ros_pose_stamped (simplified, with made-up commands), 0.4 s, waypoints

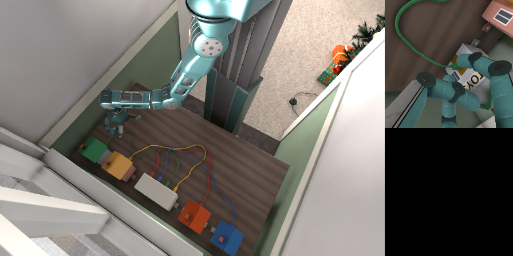R 424 -264 82, 51 11 -85, 83 18 53, 32, tips 0 30 107, 19 11 152, -19 11 152. Base. Camera 463 308 1083, -29 -29 -91, -70 72 -1
pose: {position: {x: 0.4244, y: -0.2640, z: 0.0823}, orientation: {x: 0.603, y: 0.749, z: 0.212, w: 0.172}}
gripper: {position: 0.0323}
thumb: {thumb_x: 0.0000, thumb_y: 0.0296, thumb_z: 0.1067}
index: {index_x: 0.0185, index_y: 0.0107, index_z: 0.1524}
middle: {middle_x: -0.0194, middle_y: 0.0112, middle_z: 0.1523}
base: {forward: 0.0000, left: 0.0000, turn_left: 0.000}

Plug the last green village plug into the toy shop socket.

pose: {position: {x: 0.4110, y: -0.2560, z: 0.0838}, orientation: {x: 0.601, y: 0.747, z: 0.220, w: 0.178}}
gripper: {position: 0.0318}
thumb: {thumb_x: 0.0000, thumb_y: 0.0291, thumb_z: 0.1064}
index: {index_x: 0.0186, index_y: 0.0103, index_z: 0.1525}
middle: {middle_x: -0.0195, middle_y: 0.0107, middle_z: 0.1523}
